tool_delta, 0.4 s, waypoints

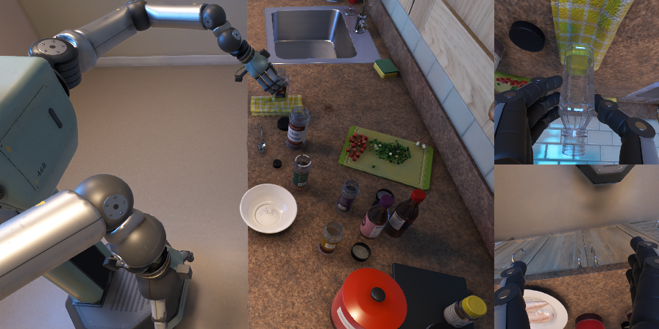R -165 655 203, 0 100 0, 8 0 100, 126, tips 0 -75 145, 23 74 147, 0 74 147, -23 74 147. L 95 701 940, 70 72 3, -3 -1 100, 34, tips 0 26 145, 23 -25 146, 0 -25 147, -23 -25 147. Camera 828, -2 78 63, 100 2 0

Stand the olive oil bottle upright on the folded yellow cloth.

R500500500 L509511523498499499485t500486496i500506498m500507498r500507498
